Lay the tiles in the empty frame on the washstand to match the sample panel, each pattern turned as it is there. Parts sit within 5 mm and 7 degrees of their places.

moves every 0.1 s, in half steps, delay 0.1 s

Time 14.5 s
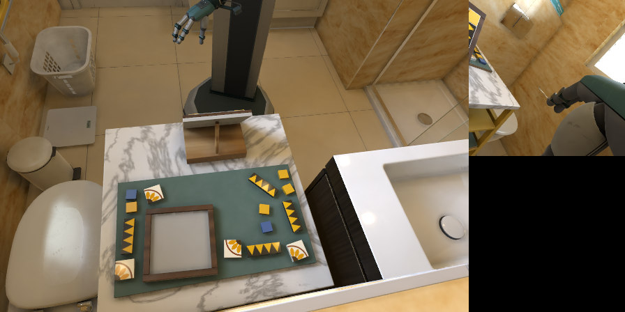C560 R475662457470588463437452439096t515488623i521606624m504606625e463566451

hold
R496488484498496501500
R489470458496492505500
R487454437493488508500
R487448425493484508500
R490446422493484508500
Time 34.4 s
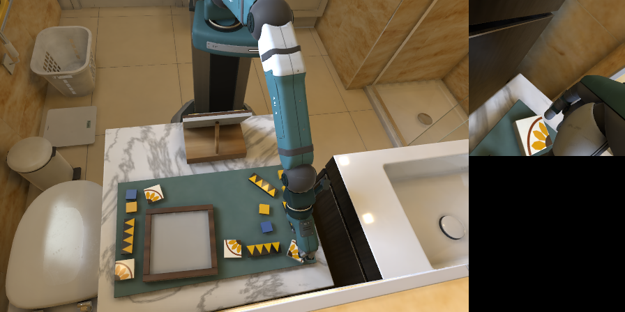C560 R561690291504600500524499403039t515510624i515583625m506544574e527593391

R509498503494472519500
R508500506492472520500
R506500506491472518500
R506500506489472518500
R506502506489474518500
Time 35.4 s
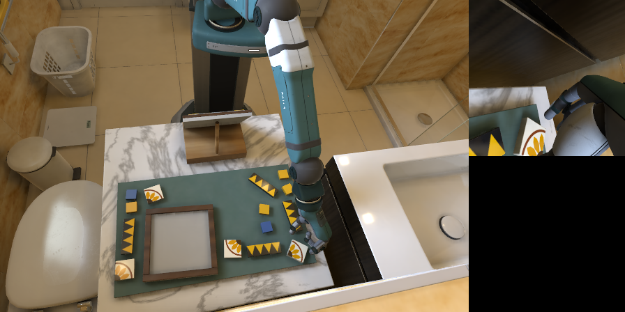C560 R564690293475593474570499429039t515510624i515583625m506544574e530590393

R502504506482476516500
R502504506480478515500
R502504506478478516500
R502506506476480516500
R501506504477482514500
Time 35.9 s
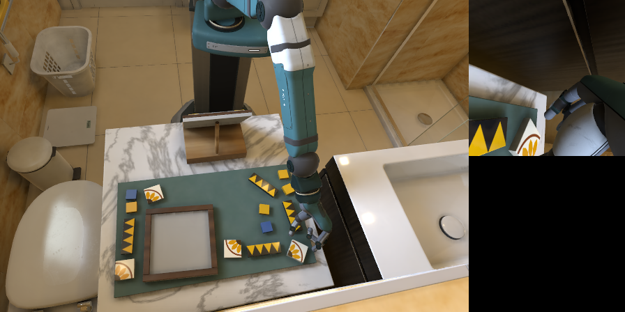C560 R564691294470583453583499445039t515510624i515583625m506544574e531588394

R501504502485490507500
hold
hold
R498500501500500500500
R497502499
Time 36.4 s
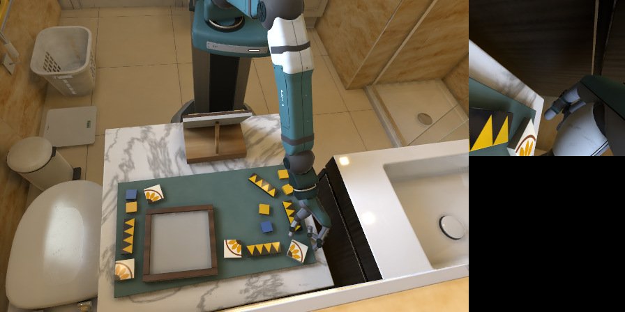C560 R565691294469573439589499454039t515510624i515583625m506544574e532588394

R494514487
R489528478500502500500
R487530479500502500500
R491520484500502500500
R495510491
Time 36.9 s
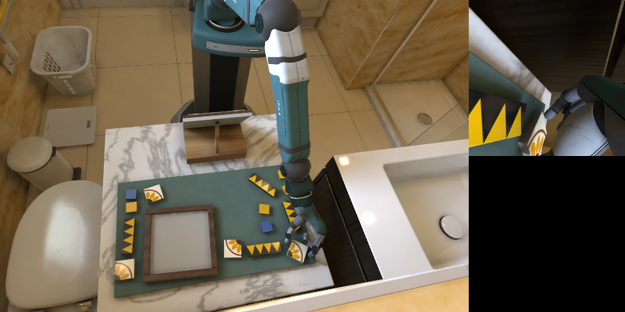C560 R562696290468573440588499452039t515510624i515583625m506544574e531593392

hold
hold
Rt500505500i500495500
hold
Ri500495500
Rt500504500i500495500
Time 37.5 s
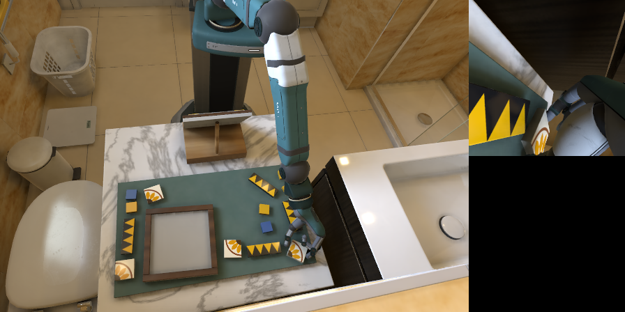C560 R562697289468573440588499452032t515514624i515579625m506544574e531595391

Rt500504500i500495500
Ri500499500
Rt500501500i500498500
Rt501504499i501494499m500500499
R499500498502502499500t501507499i501491499m500500497
R499498496512508492500
R499496496521516487500t500508499i501492499m500500497
R499496496524520484500i501492499m500500497
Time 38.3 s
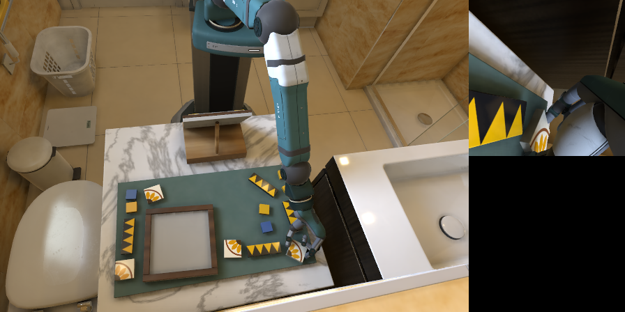C560 R562697289468578446585499448028t515516624i515575625m506544571e531595391

R498496494524522484500m500500497
R498498494524524482500m500500497
R499498496522526482500
R499498496519526481500m500500497
R496498495517526482500
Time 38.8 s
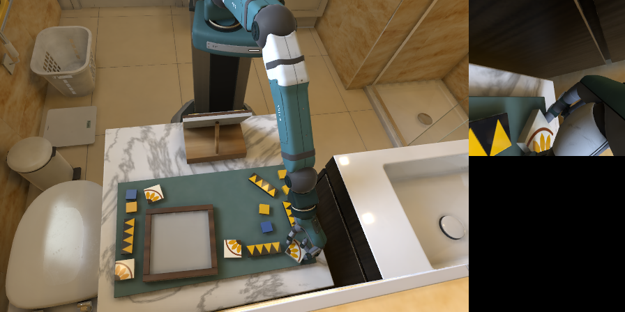C560 R562697288473592471572499430028t515517624i515575625m506544567e530597390

R496498495515526482500
R496498495515528480500t501508500m500500497
R497500497513528481500
R497500497513528481500
R497500497510530480500
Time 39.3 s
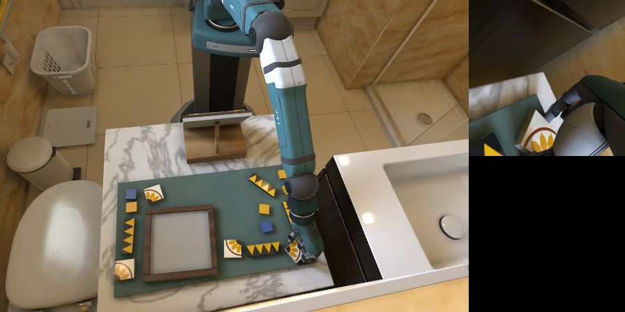C560 R561697288485598490551499414028t514517625i515575625m506544563e529600389

R497500499508530479500
R497500499508530480500t503508499m500501500
R497500499507526483500
R500500500501504497500
R503500501496482512500
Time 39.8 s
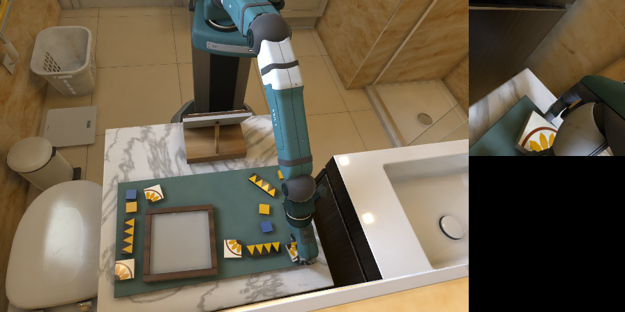C560 R561697288501600499528499404029t515517625i515575625m506545563e528601389

R503500501492472520500
R503498501492472520500
R503482501496482512500
R496464501
R469454502498504501500
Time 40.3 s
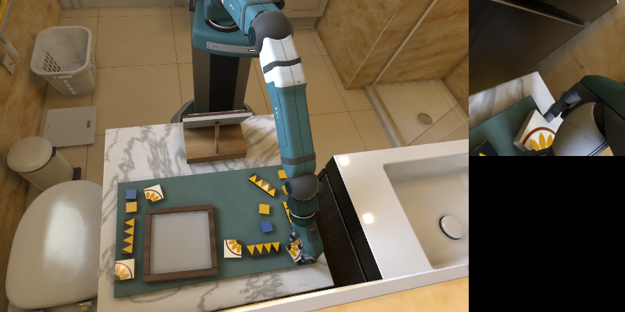C560 R561694288488599493546499411029t517517625i515575625m506545563e528600389

R439454499499510498500t499508499
R415464498500514500500
R408478501500514500500
R403486500500514500500
R401490501503514501500
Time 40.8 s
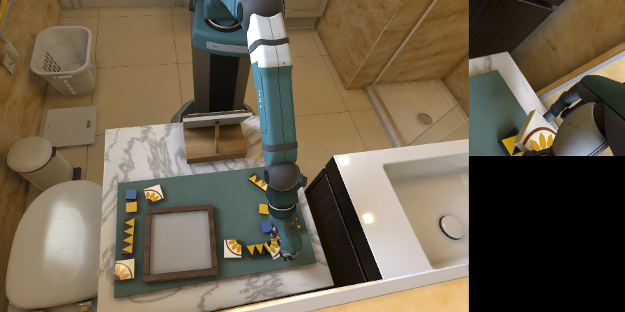C560 R545686288488599493538498408029t516517625i515575625m506545563e521588391

R401494501503514501500
R401496499500516500500
R399496499500516500500
R399500501500516500500
R401502501500516500500
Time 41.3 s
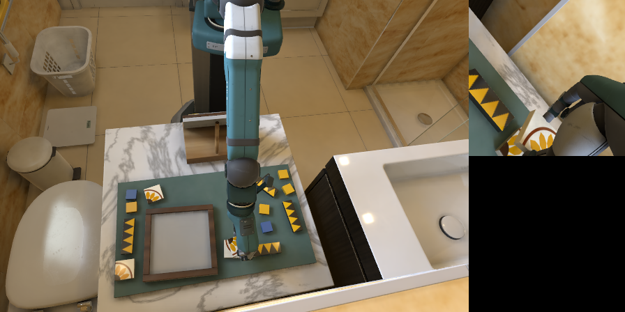C560 R516684288487599496523499403029t516517625i515575625m506545563e509584391

R401504499500514500500
R401508499501514502500
R405514499500514500500
R425518501500512500500
R446520501500508500500
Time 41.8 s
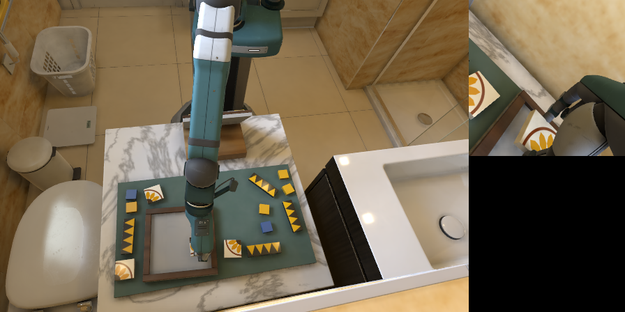C560 R492686288487599497510499401029t516517625i515575625m506545563e498585391

R471512501
hold
R498500501
hold
R500502500500500500500
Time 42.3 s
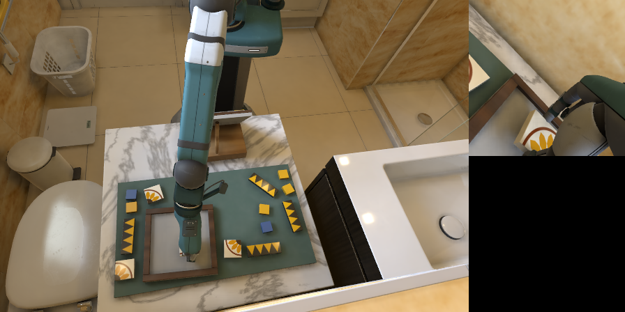C560 R485689288486599498507499400029t516517625i515575625m506545563e495587390

R502506499499502498500
R501510497
R501512497499502498500
R500512500
R501514502
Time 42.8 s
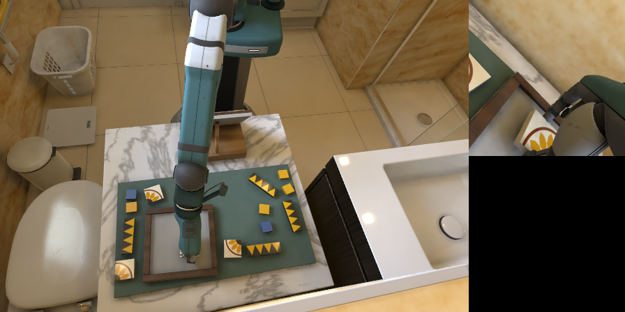C560 R485691288487599498505498400029t516517625i515575625m506545563e495589390

R500514500
R500512500
R500508500t499506499i500494499
Rt500502500i500498500
Rt500499500i500501500
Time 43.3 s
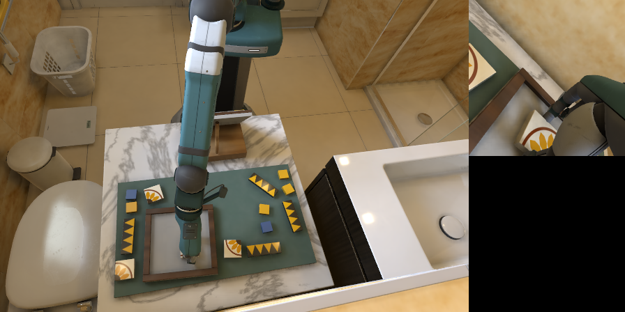C560 R485694288487599498505498400029t516516625i515575625m506545563e495591389

Rt500497500i500503500
Rt500496500i500504500
hold
Ri500503500m500500501
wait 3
R500486500
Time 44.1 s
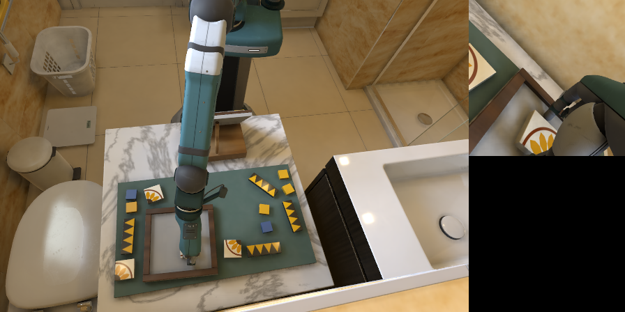C560 R485694288487599498505498400036t516512625i515581625m506545564e495591389

R504470501t500497500i500502500m500499503
R528462501501502496500t500498500m500499505
R553464502501504491500i500502500m500500506
R571472500501502489500m500500506
R580486501501500491500m500500505
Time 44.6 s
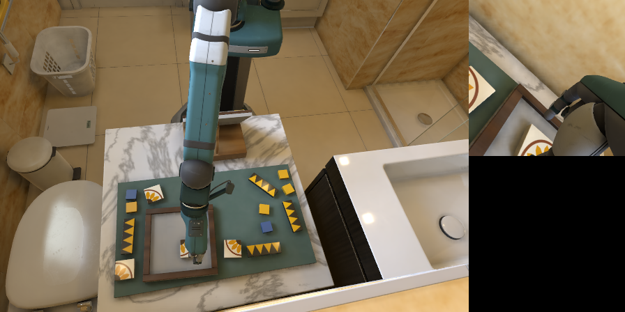C560 R491687288491600498504498400038t515510625i515583625m506544568e497586391

R583500502501498491500m500499504
R578510502501498491500
R563518500499502492500
R542520501499504492500
R521514501
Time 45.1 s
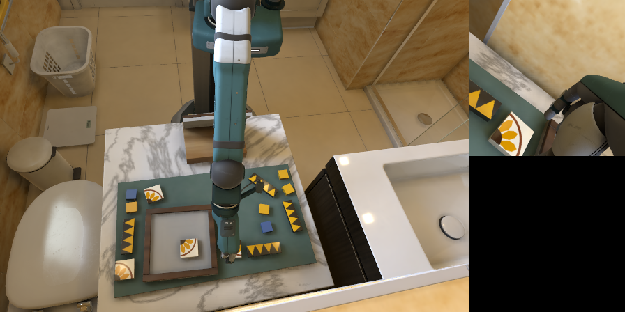C560 R512688288499600499503499400038t516510625i515583625m506543574e506585390

hold
hold
hold
R502518499
R502534499
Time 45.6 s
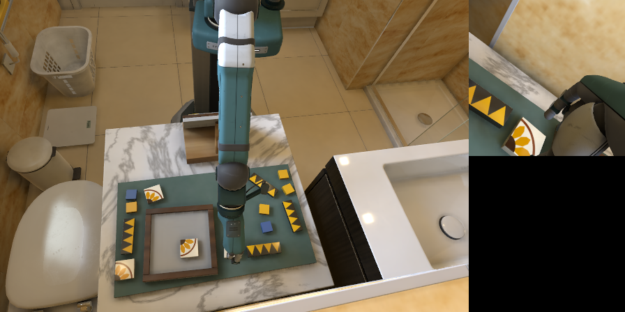C560 R515690288501600499502499400038t516510625i515583625m506543574e507586390

R499536498
R500526500
R500514500
hold
hold
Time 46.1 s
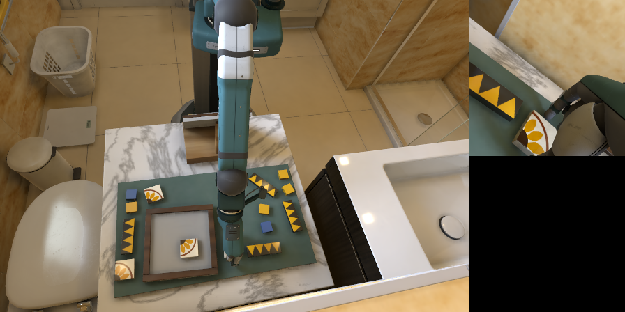C560 R515697288501600499502499400038t516510625i515583625m506543574e507591388

Rt499504500i500495500
hold
Rt500504500i500495500
Rt500504500i500495500
Rt500504500i500495500
Ri500495500
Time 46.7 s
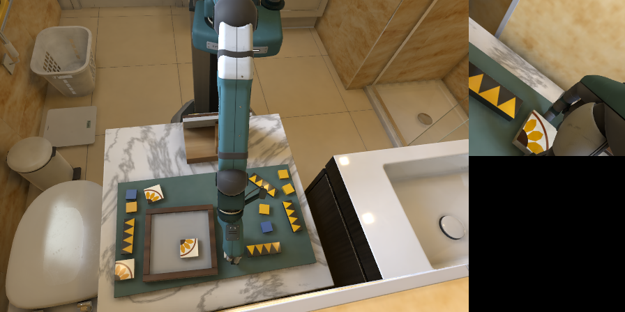C560 R515697288501600499502499400031t515514625i515578625m506543574e507591388

Rt500500499i500498500
Rt501504499i501495499m500500499
Rt501508499i501492499m500500497
R500500500501490508500
R503500501499478517500t500509499i500492499m500500497
R504500501496472520500i501492499m500500497
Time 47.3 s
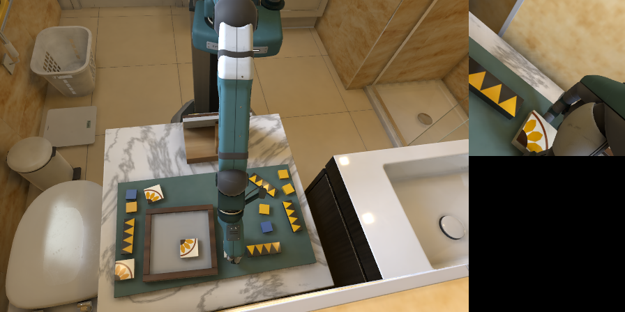C560 R515697288499600499506499400028t515516624i515575625m506543571e507592388

R504500501496472520500m500500497
R505500503496472520500m500500497
R505500503494472521500
R503500503494472521500m500500497
R503502503492474521500
